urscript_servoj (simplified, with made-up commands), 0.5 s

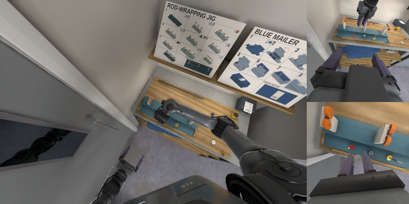R joints 22 26 -51 98 -75 -72 -36, 398 -129 150, 28 -9 -96, -32 -95 0, 29. L joints -52 31 -15 120 -16 4 -2, 201 104 201, 60 -68 -42, -75 -66 0, 94. Torso joints 649. Base. Camera 213 -17 957, 34 -11 -93, -31 -95 0
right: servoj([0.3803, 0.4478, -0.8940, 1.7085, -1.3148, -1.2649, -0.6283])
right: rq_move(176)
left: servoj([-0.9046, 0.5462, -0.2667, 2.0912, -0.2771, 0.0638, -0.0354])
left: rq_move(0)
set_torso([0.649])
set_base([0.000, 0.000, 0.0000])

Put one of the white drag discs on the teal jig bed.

right: servoj([0.4649, 0.3841, -0.9740, 1.5661, -1.1691, -1.2312, -0.7226])
right: rq_move(191)
left: servoj([-0.9043, 0.5472, -0.2664, 2.0911, -0.2781, 0.0643, -0.0343])
set_base([0.000, 0.000, 0.0002])
